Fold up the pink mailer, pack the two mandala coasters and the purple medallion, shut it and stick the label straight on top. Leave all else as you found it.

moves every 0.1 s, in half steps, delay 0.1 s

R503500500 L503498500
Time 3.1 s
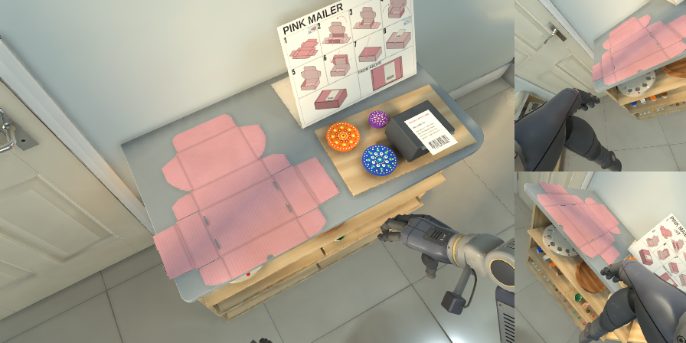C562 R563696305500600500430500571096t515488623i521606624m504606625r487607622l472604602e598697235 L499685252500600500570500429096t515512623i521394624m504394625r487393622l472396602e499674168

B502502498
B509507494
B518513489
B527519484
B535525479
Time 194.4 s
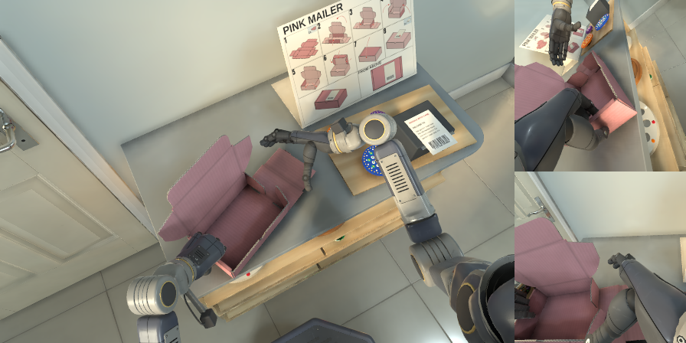C562 R501700359439558446440510579096t516464607i521630606m504630608r488631604l469625584e580702303 L459719310493598516436508423000t516461623i516441624m506455559r490457556l478459551e450705216

hold
hold
Ri500499501m500499501
Rt500504504i498494506m500487504r500493504l500499501
Rt501511510i496486512m500445503r499458511l501485513
Rt501518514i495483513m501423480r501421491l506443520
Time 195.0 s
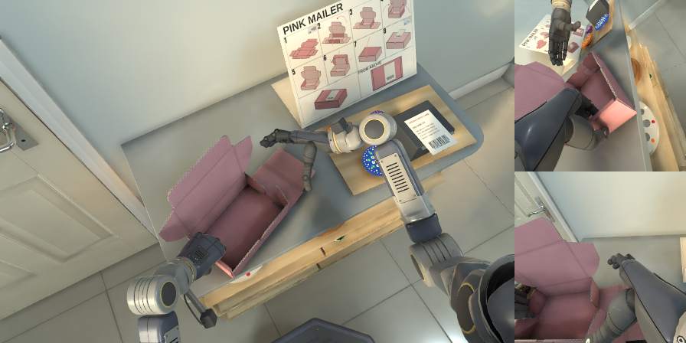C562 R501700359439558446440510579096t516464607i521628608m504627609r488629605l469625584e580702303 L459719310493598516436508423000t516461623i516441624m506455559r490457556l478459551e450705216

Rt500518511i496481511m502436466r502424461l509420492
Rt501513506i498488506m502470468r501456453l507437462
R500500500t499507503r501488471l504473459
Rm500498493l501496480
Rm500499496l501500497
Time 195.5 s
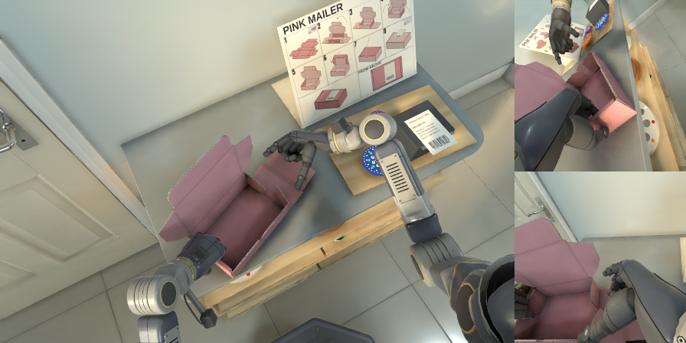C562 R501700359439558446440510579074t516487623i515606623m506545578r489540569l478539566e581702303 L459719310493598516436508423000t516461623i516441624m506455559r490457556l478459551e450705216

R500498498t500507502i500494502r501500499l500500498
R518492491t500510502i500489502m500499499
R544484484r500500499l500500498 L498518498
R558478475503500496500i500494500 L498516498
R564480466505496493500t500503500i500497500e523506478 L498512498
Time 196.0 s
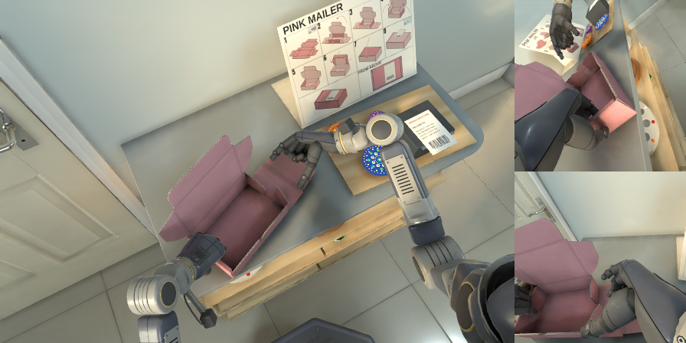C562 R506698357439558446440510579058t516496625i515596626m506544574r490540566l478539560e582703301 L459719310493599516436508423000t516461623i516441624m506455560r490457556l478459551e450705216

R549486469512492482500 L500510498
R525492475520486469500t500503500 L500506500
R513494476528484463500t499500500i500498500 L493506505498508500500
R511498474528482461500t500507501i500490501m500500498r500500499l501500498 L483506513498516500500
R510500471528484461500t500500499i499500500m501500500r500501500l501500500 L478506518498518500500
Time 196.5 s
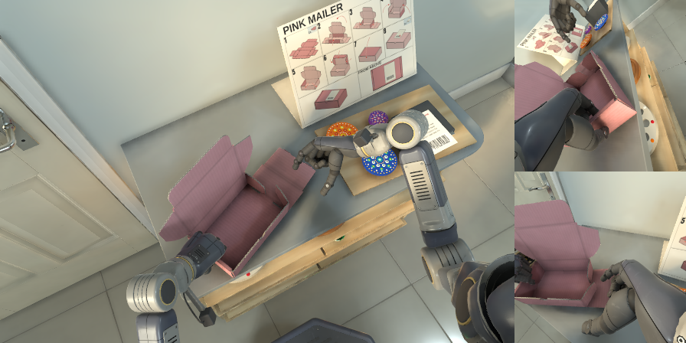C562 R518696350457577452436511576053t515500625i515592626m506543574r490540566l478539560e586702301 L459719310494599515434507425000t516461623i516441624m506455561r490457556l478459551e448704217

R507502473528484461500t500508500i500492500m500500499r500500499l500500499 L477506522498520500500
R508502471528484461500t500497499i500505499m500500501r500500501l500500501 L479506522500520500500
R508504469528484463500t500498499 L479506522500520500500
R510506469528484463500e505482525 L480506520500520500500
R510506471526484462500t500499500e504480529 L482506521500520500500
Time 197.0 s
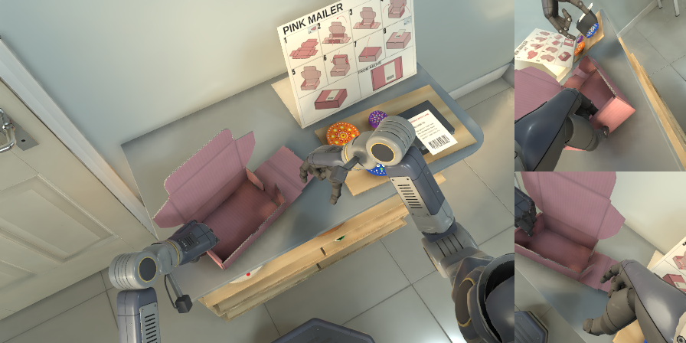C562 R522697343495596473430516570049t515503624i515590626m506543574r490540566l479539560e587698307 L454719316497599515422507438000t517461623i516441624m506455561r490457556l478459551e436697224

R506502481517490475500 L481506523500520500500
R502500492506496491500 L481506523500520500500
R500500498500498498500 L487506516500512500500
hold
hold
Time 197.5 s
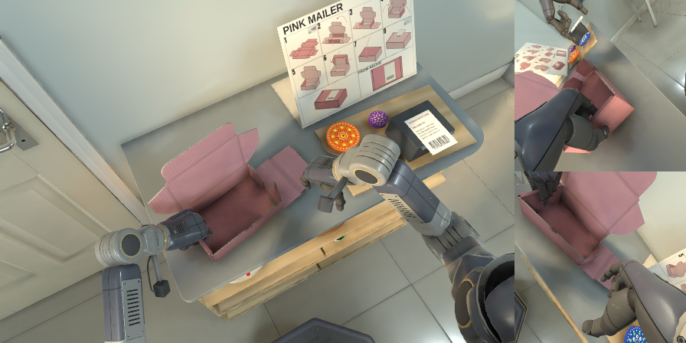C562 R524698340515598486428521566051t515501624i515592625m506543574r490540566l479539560e588695312 L449719322499599516413507452000t517461623i516441624m506455561r490457556l478459551e430691232

hold
Lt498492498
L500500498
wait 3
L500498498i501509498
hold
Li502510497
Lt499491497i502511497
